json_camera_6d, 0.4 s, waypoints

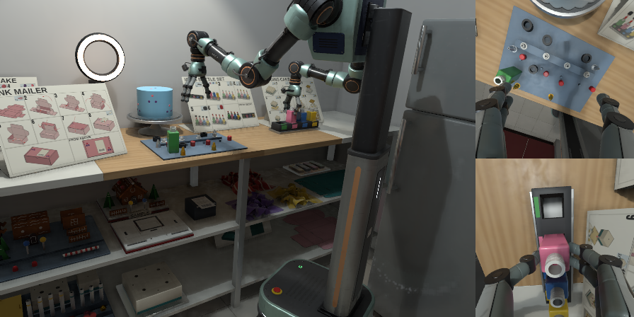R 296 -256 1924, -6 94 33, -53 -31 79, 36, tips 0 -27 145, 12 26 147, -12 26 147. L -175 -266 1519, -6 95 32, 59 -23 77, 126, tips 0 75 145, 12 -74 147, -12 -74 147. Base. Camera 466, 6 -95 -32
{"right": {"position": [0.296, -0.256, 1.924], "rotation": [-0.843, 0.133, -0.520, -0.534, -0.310, 0.786], "gripper": 0.036, "thumb": [0.000, -0.027, 0.145], "index": [0.012, 0.026, 0.147], "middle": [-0.012, 0.026, 0.147]}, "left": {"position": [-0.175, -0.266, 1.519], "rotation": [-0.805, -0.233, 0.546, 0.591, -0.226, 0.775], "gripper": 0.126, "thumb": [0.000, 0.075, 0.145], "index": [0.012, -0.074, 0.147], "middle": [-0.012, -0.074, 0.147]}, "base": [0.000, 0.000, 0.000]}

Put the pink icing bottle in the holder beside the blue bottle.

{"right": {"position": [0.295, -0.244, 1.928], "rotation": [-0.844, 0.134, -0.520, -0.534, -0.311, 0.786], "gripper": 0.021, "thumb": [0.000, -0.002, 0.136], "index": [0.012, 0.006, 0.141], "middle": [-0.012, 0.006, 0.140]}, "left": {"position": [-0.176, -0.266, 1.519], "rotation": [-0.805, -0.233, 0.546, 0.591, -0.227, 0.774], "gripper": 0.126, "thumb": [0.000, 0.075, 0.145], "index": [0.012, -0.074, 0.147], "middle": [-0.012, -0.074, 0.147]}, "base": [0.000, 0.000, -0.001]}
